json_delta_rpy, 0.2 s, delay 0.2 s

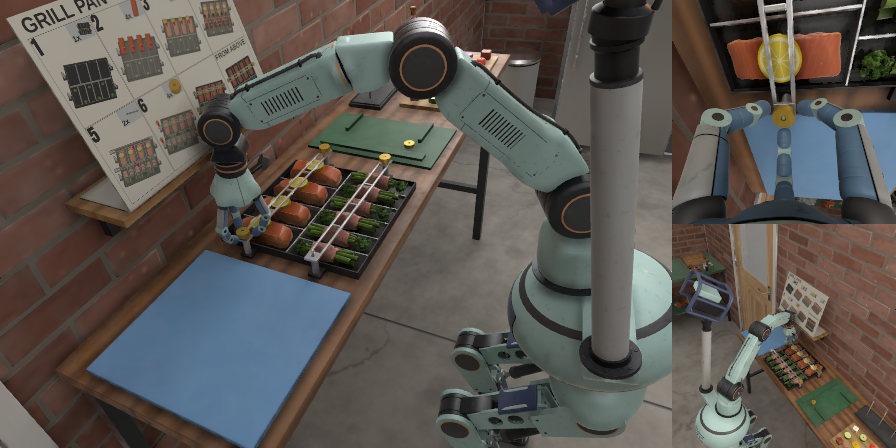R 572 164 69, 9 -1 -100, -76 65 -8, 36, tips 0 -26 146, 22 13 147, -22 13 146. Base. Camera 48 810 692, 34 -71 -62, -93 -36 -10

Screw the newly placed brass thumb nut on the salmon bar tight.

{"arm": {"position": {"x": 0.1, "y": -0.1, "z": -0.8}, "rotation": {"roll": -1.4, "pitch": 0.6, "yaw": 15.4}}}
